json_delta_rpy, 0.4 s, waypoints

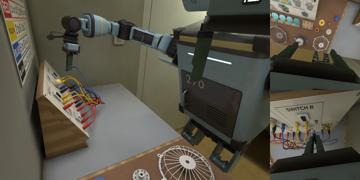R 559 -470 225, 16 3 -99, 14 -99 -1, 10. L 398 220 369, 0 0 -100, 0 -100 0, 110. Base. Camera 621 319 441, -47 -79 -41, -87 48 7

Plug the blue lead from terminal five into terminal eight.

{"right": {"position": {"x": 18.2, "y": -8.0, "z": -28.7}, "rotation": {"roll": -0.6, "pitch": 1.3, "yaw": -7.8}, "grip": 0.00}}
